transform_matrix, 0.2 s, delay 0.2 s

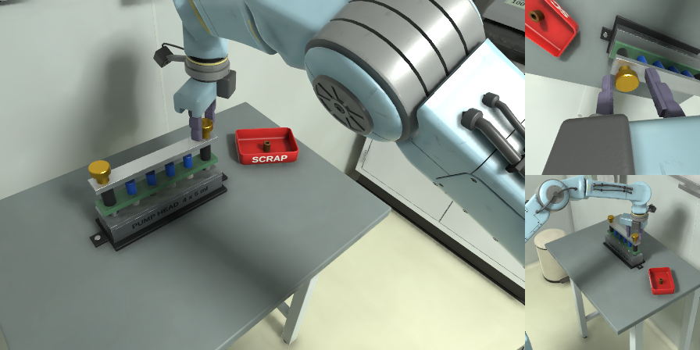R 735 36 149, 0 0 -100, -51 86 0, 42. Camera 297 335 527, 50 -52 -69, -65 -75 8
matrix: -0.861 -0.509 0.003 0.735 -0.509 0.861 -0.001 0.036 -0.002 -0.002 -1.000 0.149; gripper: 0.042

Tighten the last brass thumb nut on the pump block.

matrix: -0.183 -0.983 0.003 0.743 -0.983 0.183 0.001 0.048 -0.002 -0.003 -1.000 0.149
